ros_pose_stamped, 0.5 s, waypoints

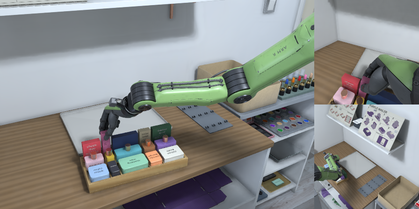R 541 -554 121, 38 -1 -92, 3 -100 2, 16, tips 15 32 125, 21 63 127, 5 62 126, -10 41 66. Base. Camera 717 225 662, -37 -80 -48, -91 41 2
pose: {position: {x: 0.5406, y: -0.5538, z: 0.1206}, orientation: {x: 0.980, y: 0.017, z: 0.196, w: 0.008}}
gripper: {position: 0.0161}
thumb: {thumb_x: 0.0153, thumb_y: 0.0315, thumb_z: 0.1248}
index: {index_x: 0.0215, index_y: 0.0632, index_z: 0.1267}
middle: {middle_x: 0.0045, middle_y: 0.0620, middle_z: 0.1259}
ring: {ring_x: -0.0101, ring_y: 0.0405, ring_z: 0.0658}
base: {forward: 0.0000, left: 0.0000, turn_left: 0.000}

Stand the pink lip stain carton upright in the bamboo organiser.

pose: {position: {x: 0.5402, y: -0.5529, z: 0.0993}, orientation: {x: 0.980, y: 0.017, z: 0.196, w: 0.007}}
gripper: {position: 0.0013}
thumb: {thumb_x: 0.0148, thumb_y: 0.0381, thumb_z: 0.1230}
index: {index_x: 0.0213, index_y: 0.0604, index_z: 0.1261}
middle: {middle_x: 0.0047, middle_y: 0.0569, middle_z: 0.1240}
ring: {ring_x: -0.0101, ring_y: 0.0406, ring_z: 0.0659}
